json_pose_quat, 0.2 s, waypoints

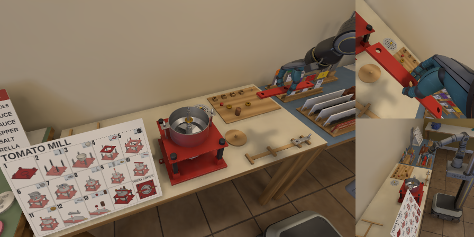R 461 228 1074, -4 1 -100, 100 1 -4, 24, tips 13 17 105, 17 54 105, 4 54 104. Base. Camera 98 705 1409, 71 -18 -68, -30 -95 -6
{"arm": {"position": [0.461, 0.228, 1.074], "rotation": [0.016, -0.705, -0.709, 0.011], "gripper": 0.024, "thumb": [0.013, 0.017, 0.105], "index": [0.017, 0.054, 0.105], "middle": [0.004, 0.054, 0.104]}, "base": [0.000, 0.000, 0.000]}

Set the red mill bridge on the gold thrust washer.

{"arm": {"rotation": [0.015, -0.704, -0.710, 0.012], "gripper": 0.009, "thumb": [0.013, 0.026, 0.104], "index": [0.017, 0.050, 0.104], "middle": [0.004, 0.050, 0.103]}, "base": [0.004, 0.022, 0.000]}
